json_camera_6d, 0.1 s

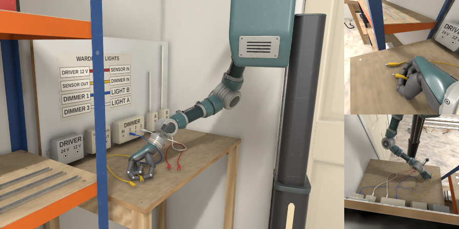R -110 234 1013, 7 96 -27, -98 1 -19, 1, tips 18 34 106, 19 56 107, 6 44 69, -10 40 61, -21 39 55. Base. Camera 442, 2 -98 -21
{"arm": {"position": [-0.110, 0.234, 1.013], "rotation": [0.182, -0.273, -0.945, -0.981, 0.013, -0.193], "gripper": 0.001, "thumb": [0.018, 0.034, 0.106], "index": [0.019, 0.056, 0.107], "middle": [0.006, 0.044, 0.069], "ring": [-0.010, 0.040, 0.061], "little": [-0.021, 0.039, 0.055]}, "base": [0.000, 0.000, 0.000]}

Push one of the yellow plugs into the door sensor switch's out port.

{"arm": {"position": [-0.109, 0.228, 1.011], "rotation": [0.180, -0.272, -0.945, -0.981, 0.017, -0.192], "gripper": 0.000, "thumb": [0.018, 0.040, 0.103], "index": [0.020, 0.049, 0.104], "middle": [0.006, 0.044, 0.066], "ring": [-0.010, 0.040, 0.059], "little": [-0.021, 0.039, 0.053]}, "base": [0.000, 0.000, 0.000]}
